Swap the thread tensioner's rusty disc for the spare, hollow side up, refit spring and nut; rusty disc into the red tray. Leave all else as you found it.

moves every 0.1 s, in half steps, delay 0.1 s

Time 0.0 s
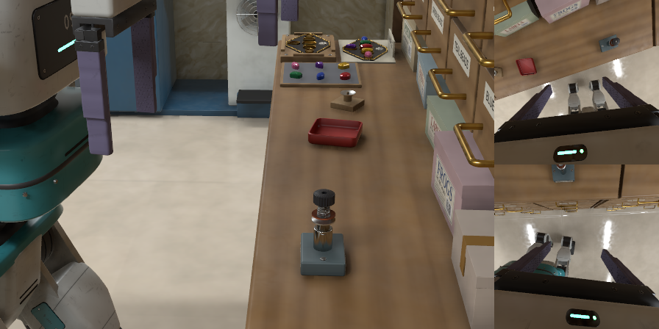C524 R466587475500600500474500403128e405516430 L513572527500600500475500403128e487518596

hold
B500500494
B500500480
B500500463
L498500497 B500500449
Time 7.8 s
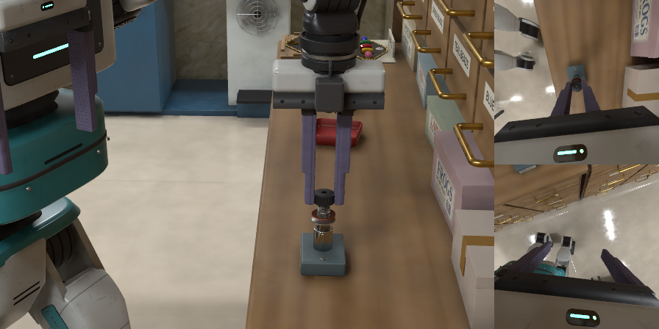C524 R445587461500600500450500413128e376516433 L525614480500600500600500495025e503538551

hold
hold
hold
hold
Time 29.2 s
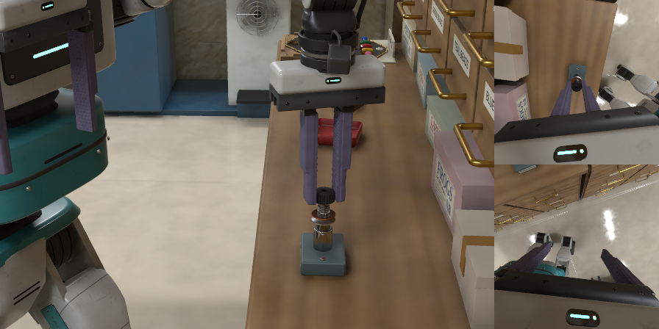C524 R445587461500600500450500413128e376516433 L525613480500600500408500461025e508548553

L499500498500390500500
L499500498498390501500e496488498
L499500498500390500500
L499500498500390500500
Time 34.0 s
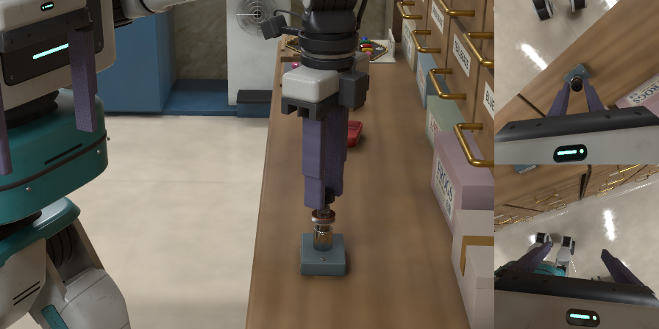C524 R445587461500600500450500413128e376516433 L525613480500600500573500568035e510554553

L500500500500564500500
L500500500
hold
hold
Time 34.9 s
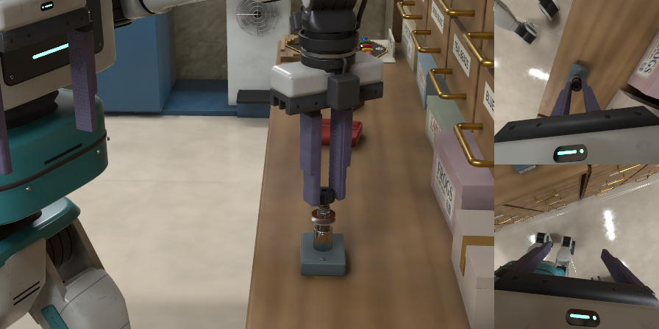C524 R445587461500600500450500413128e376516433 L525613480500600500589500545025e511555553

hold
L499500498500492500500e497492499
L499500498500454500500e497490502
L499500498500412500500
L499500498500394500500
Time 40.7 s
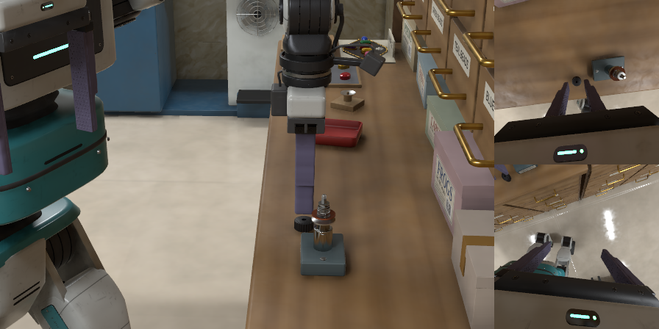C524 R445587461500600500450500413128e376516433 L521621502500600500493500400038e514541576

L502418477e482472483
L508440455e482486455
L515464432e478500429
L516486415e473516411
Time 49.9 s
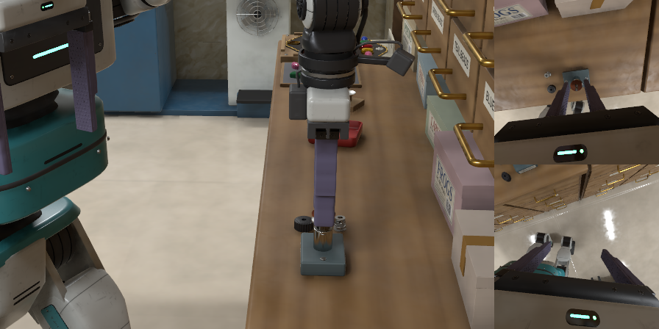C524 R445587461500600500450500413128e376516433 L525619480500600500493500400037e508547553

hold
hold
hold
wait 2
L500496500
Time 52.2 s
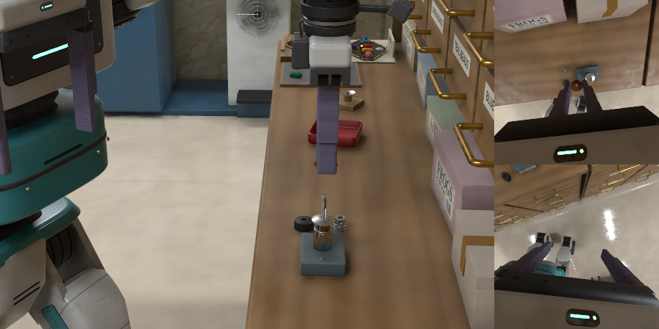C524 R445587461500600500450500413128e376517433 L527607496501600499493499400029e512537573

L516510605e516498603
L514512607e510504600
L516512605e504508598
L516514605e499512597
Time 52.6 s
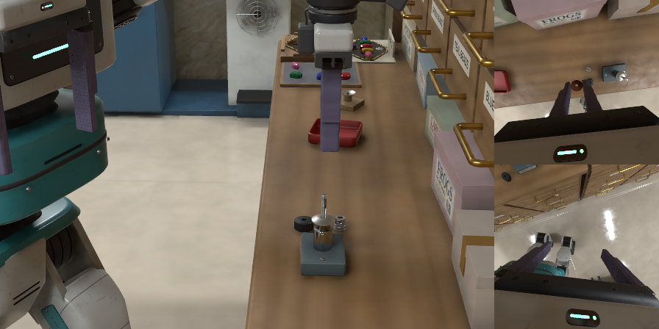C524 R445587461500600500450500413128e376516433 L530609519500600499493499400029e514538596

L516514605e493516596
L516514605e487520593
L516512605
L513512605
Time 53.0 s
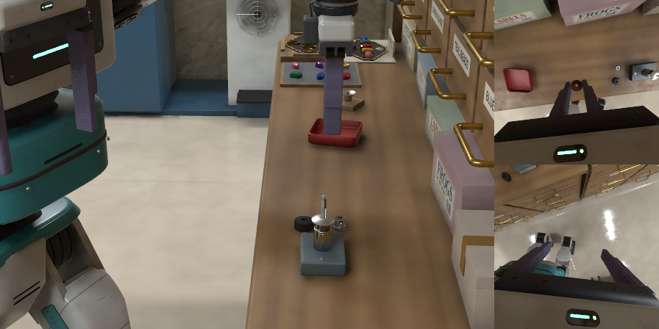C524 R445587461500600500450500413128e376517433 L534612542500600499493499400029e511543617

L515512604
L516514605
L515516604e463538577
L513522602e460538569
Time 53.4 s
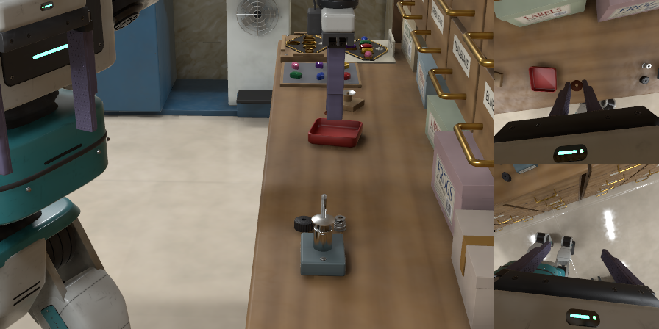C524 R445587461500600500450500413128e376517433 L537615565500600499493499400029e504552636

L514534592
L513544581
L509540556
L504530530
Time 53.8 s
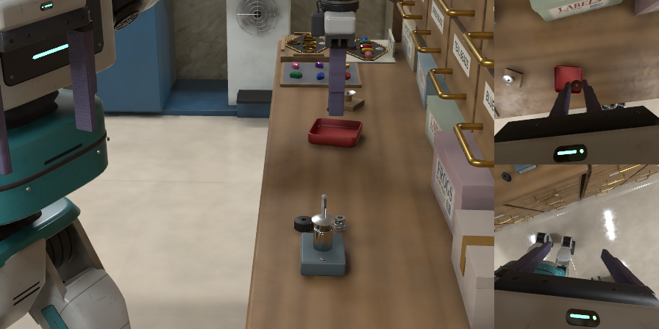C524 R445587461500600500450500413128e376517433 L540623584500600499493499400029e497561647

L503516512
hold
L500500500
hold
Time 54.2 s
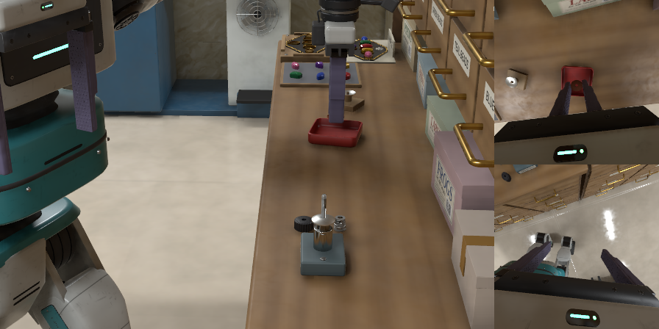C524 R445587461500600500450500413128e376516433 L540626587500600500493500400029e497562648

L499502498
L501510497
L501520497
L502530499
L502532499
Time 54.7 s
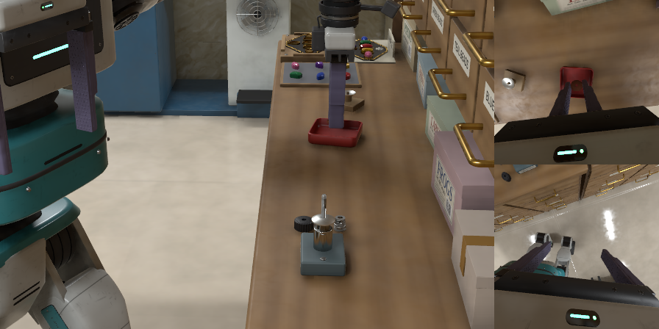C524 R445587461500600500450500413128e376516433 L540630586500600500493500400029e497563648

L502526499
L500516500
hold
L500502500
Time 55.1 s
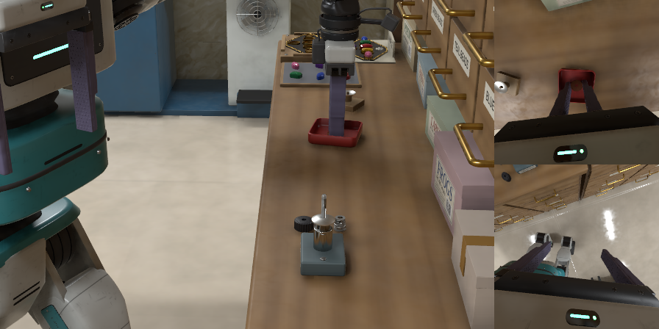C524 R445587461500600500450500413128e376516433 L540634586500600500493500400029e497564648

hold
hold
L500500500500500500515
hold
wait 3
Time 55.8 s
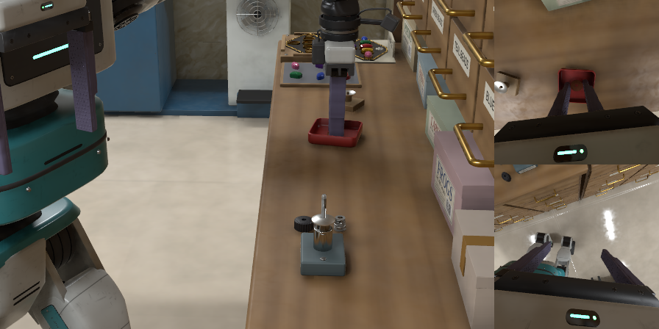C524 R445587461500600500450500413128e376516433 L540634586500600500493500400044e497564648

hold
L500494500
L500482500
L501462502
L502444508
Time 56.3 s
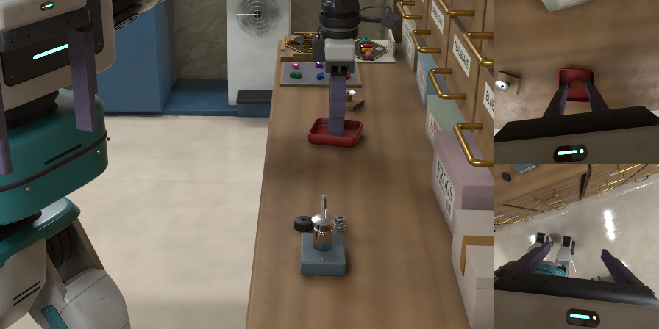C524 R445587461500600500450500413128e376516433 L540631586500600500493500400044e497563648

L505446527
L512462554
L518480576
L522494590
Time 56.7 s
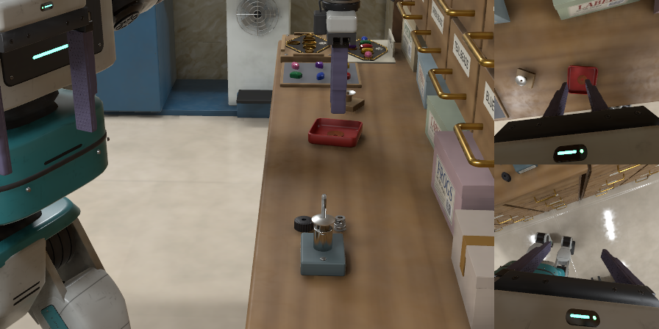C524 R445587461500600500450500413128e376516433 L542621595500600500493500400044e493566652

L523500594
L524502596
L524504593
L521508588
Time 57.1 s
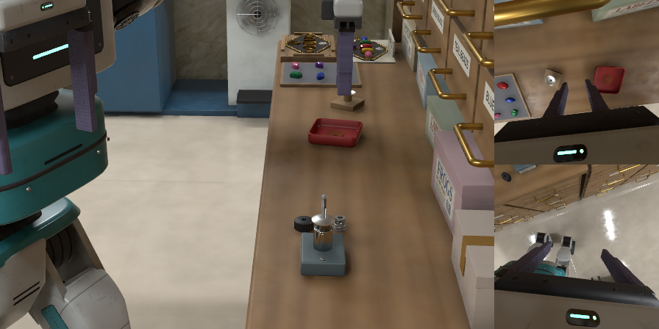C524 R445587461500600500450500413128e376516433 L547621615500600499493499400044e486573656

L516512568
L509518541
L504516518
L503508505
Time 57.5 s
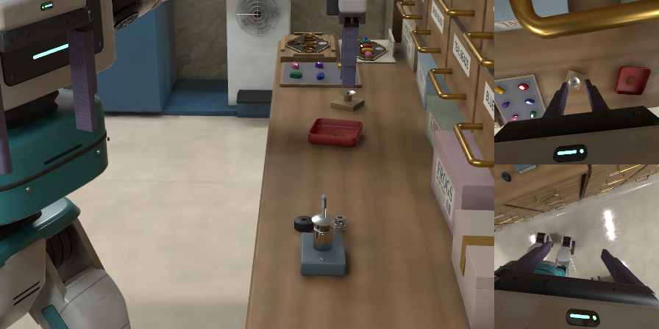C524 R445587461500600500450500413128e376516433 L550624628500600500493500400044e484575658

hold
hold
hold
L500510500
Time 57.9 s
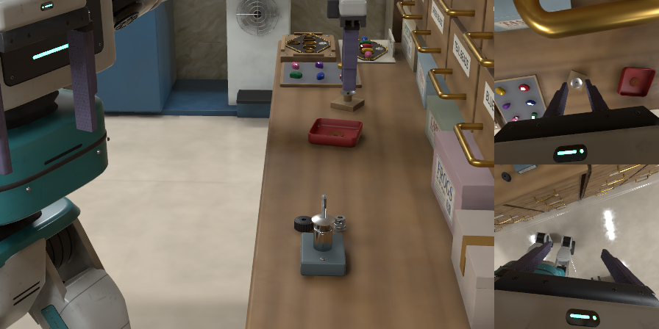C524 R445587461500600500450500413128e376516433 L550624628500600500493500400044e484575658

L500520500
L500524500
L500518500
L500510500
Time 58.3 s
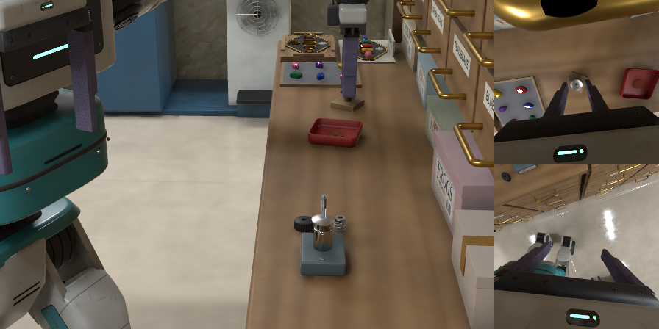C524 R445587461500600500450500413128e376516433 L550629628500600500493500400044e483575658

hold
L500500500
hold
L500500500500500500460
L500500500500500500460
L500500500500500500460
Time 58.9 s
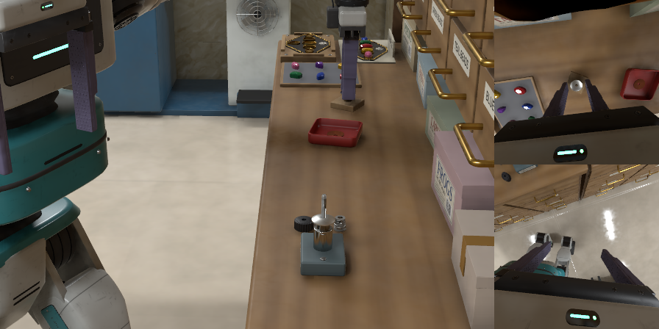C524 R445587461500600500450500413128e376516433 L550629628500600500493500400034e483575658

L500500500500500500466
L500498500
L500486500
L501470497
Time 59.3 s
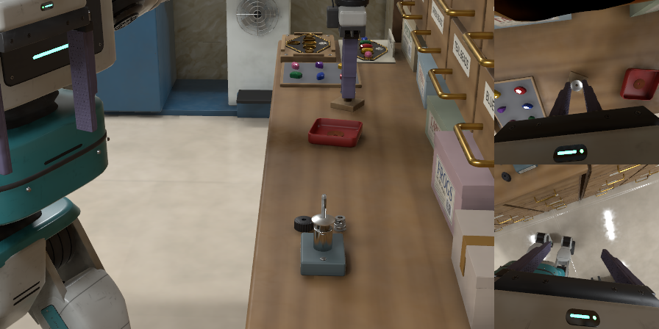C524 R445587461500600500450500413128e376516433 L550628628500600500493500400029e483575658

L498452485
L495440468
L489452436
L484472409
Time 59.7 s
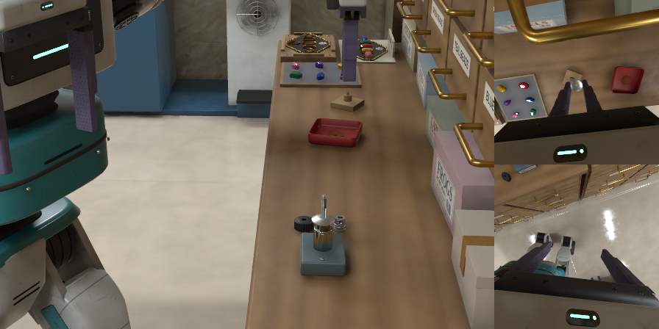C524 R445587461500600500450500413128e376516433 L549617620500600500493500400029e487572656

L480486395
L480490390e533460470
L481492389
L482490391
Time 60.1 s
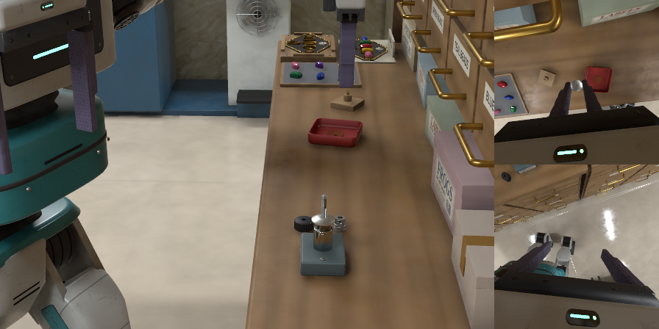C524 R445587461500600500450500413128e376516433 L545614597500600501493501400029e495563650

L481494389
L481492389
L481492389e541454437
L481492389e538454432
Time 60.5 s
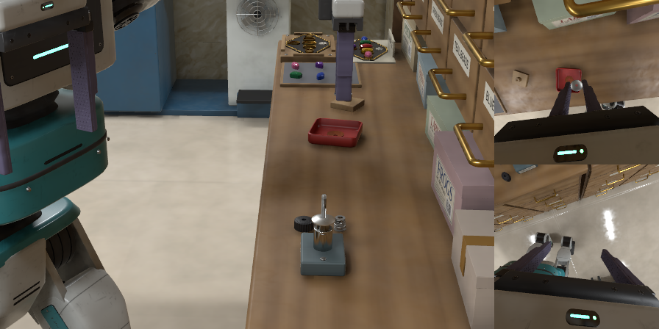C524 R445587461500600500450500413128e376516433 L541613573500600501493501400029e504554637

L481490389e537458426
L481490389e533464421
L481492389e530468416
L484492390e525472412
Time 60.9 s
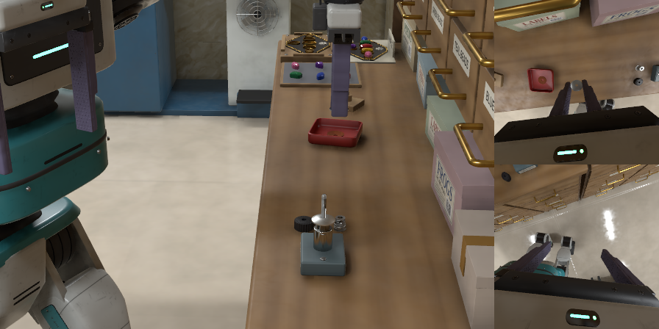C524 R445587461500600500450500413128e376516433 L537611549500600501493501400029e512545619

L482490391e521476408
L481490389e514480404
L481492389e507482401
L481492389e502486400
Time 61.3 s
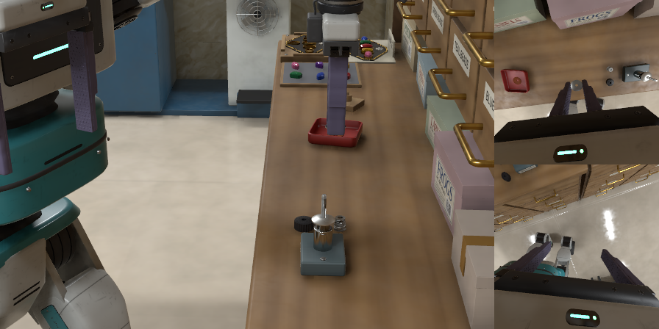C524 R445587461500600500450500413128e376517433 L533609525500600501493501400029e515540597

L482492391e499494400
L482494391e492498399
L482496391e484502397
L482498391e476508395
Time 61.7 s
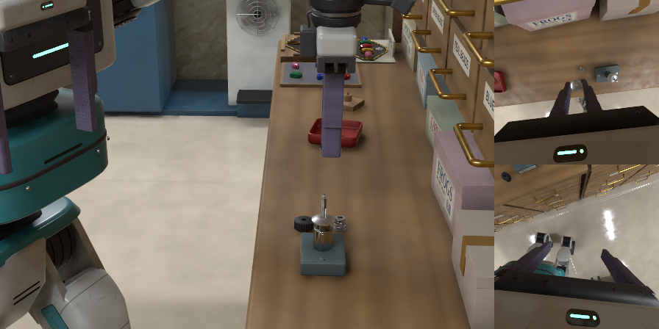C524 R445587461500600500450500413128e376516433 L528608501499600501493501400029e513540574

L483500396
L485502406
L492510437
L497518469
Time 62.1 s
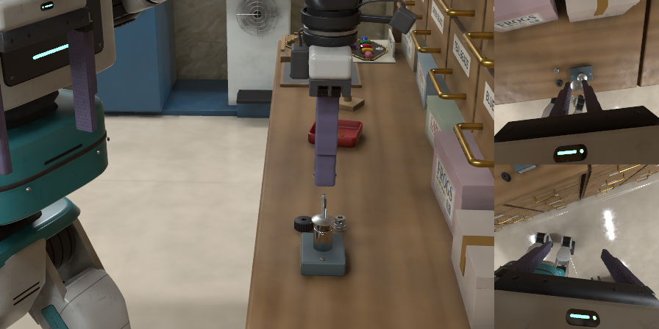C524 R445587461500600500450500413128e376516433 L525609481499600501493501400029e507544554

L501512490
L501504497
hold
hold
L501506502
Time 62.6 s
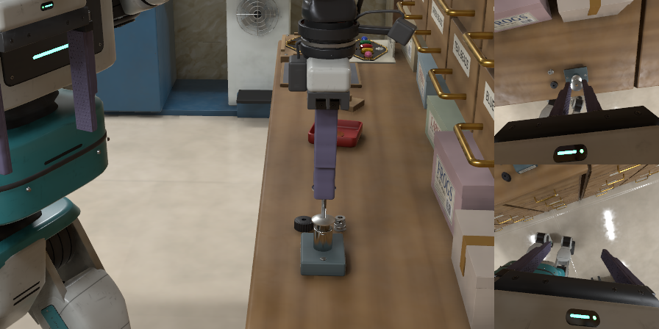C524 R445587461500600500450500413128e376516433 L525610480500600500493500400029e507545553

L501510502
L501516502
L500520500
L500526500
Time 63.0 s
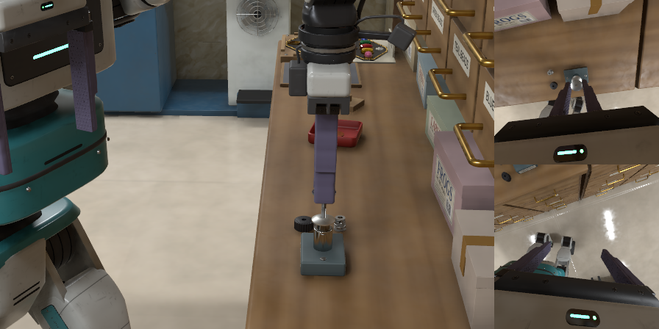C524 R445587461500600500450500413128e376516433 L525613480500600500493500400029e508546553

L500530500
L500528500
L500518500e501500502
L500508500
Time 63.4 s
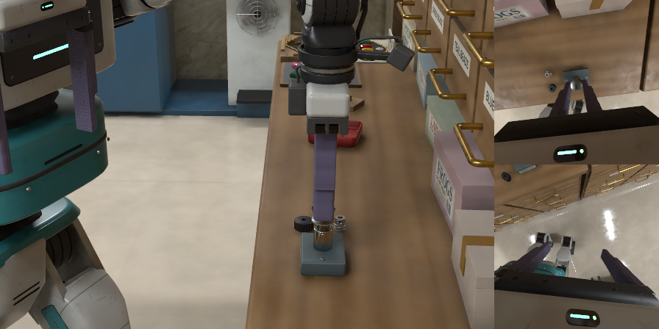C524 R445587461500600500450500413128e376516433 L525619480500600500493500400029e509548553

hold
hold
hold
L500500500500500500511
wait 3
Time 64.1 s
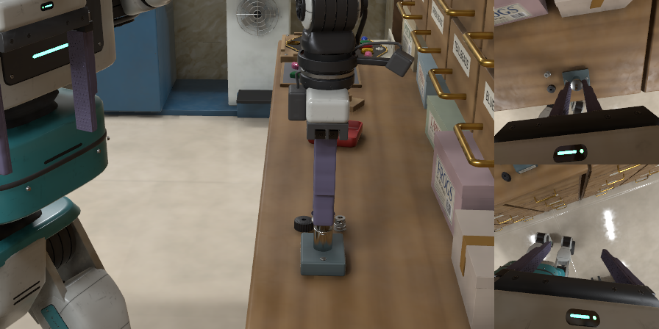C524 R445587461500600500450500413128e376516433 L525619480500600500493500400029e508548553

hold
hold
L503492501
L503480501
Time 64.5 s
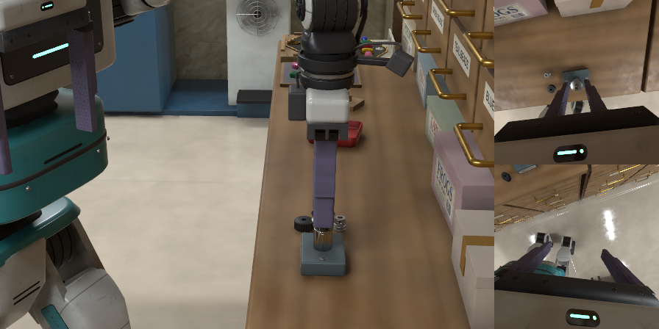C524 R445587461500600500450500413128e376516433 L525619480500600500493500400040e508548553

L500464500
L499446503
L505446516
L514464538
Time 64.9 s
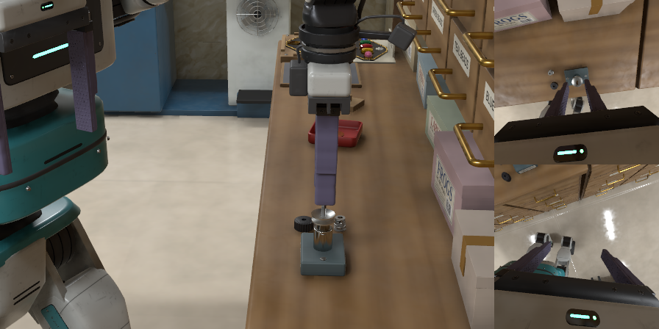C524 R445587461500600500450500413128e376516433 L526609482500600500493500400040e508544555

L523486561e521482560
L529500578e526484576
L528520577
L522544559
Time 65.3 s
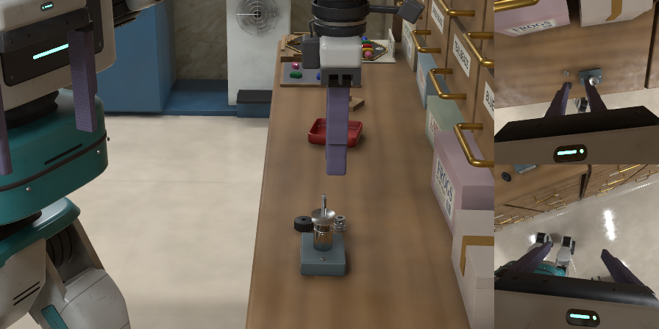C524 R445587461500600500450500413128e376516433 L531609497500600500493500400040e513541570

L513566537
L505580516
L502572503e510526501
L500550500
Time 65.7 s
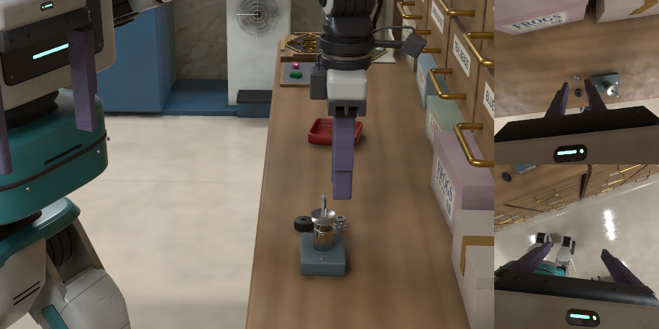C524 R445587461500600500450500413128e376516433 L533624501500600500493500400040e517547574

L500526500
hold
L500502500
hold
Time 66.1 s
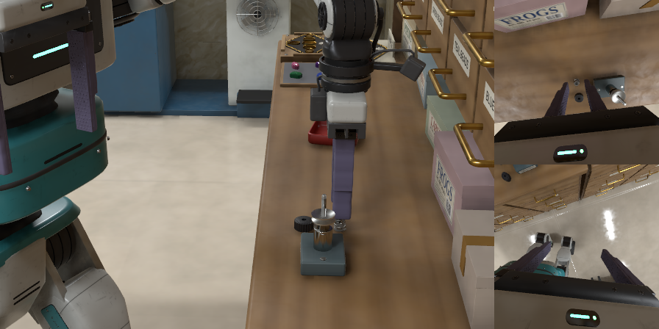C524 R445587461500600500450500413128e376516433 L533628501500600500493500400040e517549574

hold
L500506500
L500516500
L500524500
L500526500
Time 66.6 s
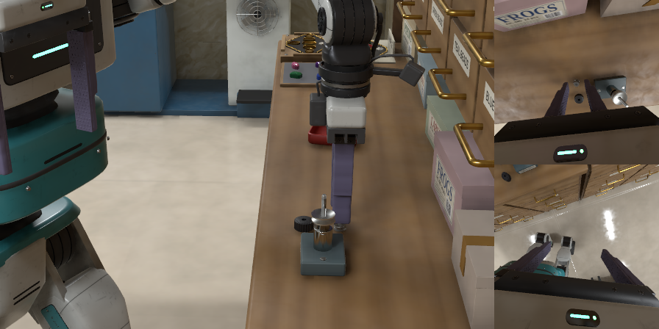C524 R445587461500600500450500413128e376516433 L533631501500600500493500400040e517550574

L500522500
L500514500
L500506500
hold
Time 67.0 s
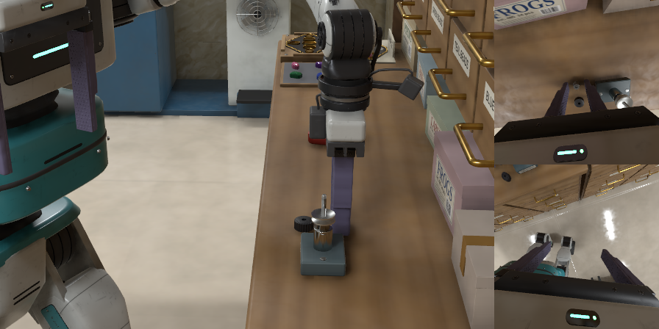C524 R445587461500600500450500413128e376516433 L533634501500600500493500400040e518552574

hold
L500500500500500500460
hold
hold
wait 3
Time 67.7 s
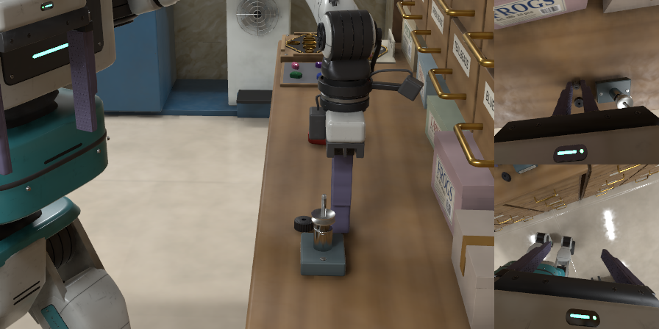C524 R445587461500600500450500413128e376516433 L533634501500600500493500400016e518552574

L500498500
L500486500
L500468500
L500438500e490468504
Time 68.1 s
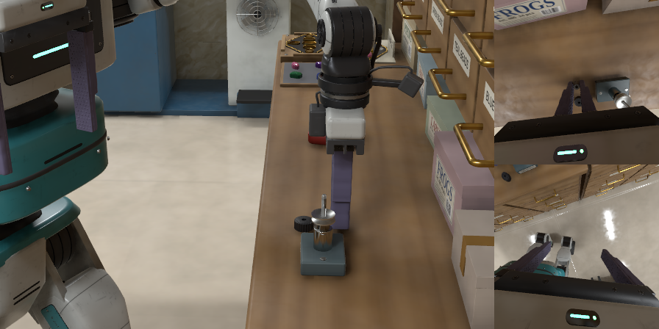C524 R445587461500600500450500413128e376516433 L533631501500600500493500400016e518551574

L500414500e485458502
L498404492e482460494
L492410479e480466479
L482434452e475476452
